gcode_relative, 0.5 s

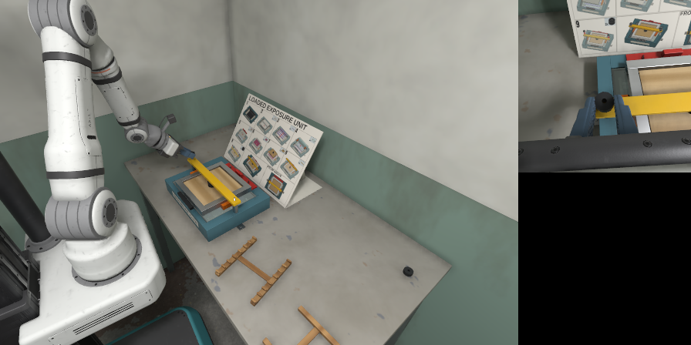R 400 324 135, 70 8 -71, 12 -99 0, 24. Base. Camera 164 -589 735, 40 68 -61, 86 -52 -1

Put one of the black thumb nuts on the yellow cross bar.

G91 G1 X-0.8 Y0.8 Z-8.1 A0.0 B0.0 C0.0 S0.0
